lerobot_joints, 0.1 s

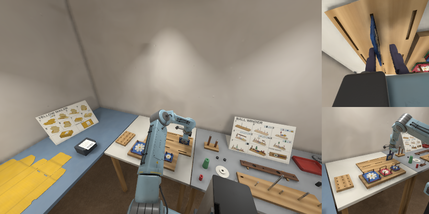R joints 73 68 -46 78 44 65 28, 7 -633 92, 8 -10 -99, 1 100 -10, 30. Torso joints 585. Base. Camera -29 100 818, 30 -82 -50, -94 -34 0
{"j1.pos": 72.7, "j2.pos": 68.2, "j3.pos": -45.8, "j4.pos": 77.7, "j5.pos": 44.3, "j6.pos": 65.0, "j7.pos": 27.6, "grip.pos": 42, "t1.pos": 584.9, "forward.pos": 0.0, "left.pos": 0.0, "turn_left.pos": 0.0}

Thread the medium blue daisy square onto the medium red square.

{"j1.pos": 72.7, "j2.pos": 68.2, "j3.pos": -45.8, "j4.pos": 77.8, "j5.pos": 44.3, "j6.pos": 65.0, "j7.pos": 27.6, "grip.pos": 1, "t1.pos": 584.9, "forward.pos": 0.1, "left.pos": 0.0, "turn_left.pos": 0.0}
